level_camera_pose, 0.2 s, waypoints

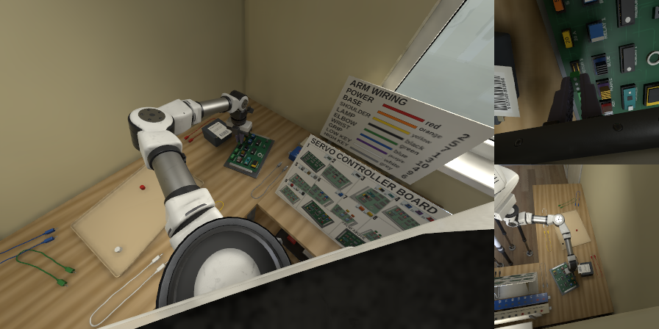R -37 611 579, 0 100 0, 91 0 -42, 11. Base. Head -15 55. Camera 688, 0 82 57, 100 0 0
R491653395500600500591500458011 B500500500 E500500

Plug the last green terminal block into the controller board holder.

R491655395500600500591500458000
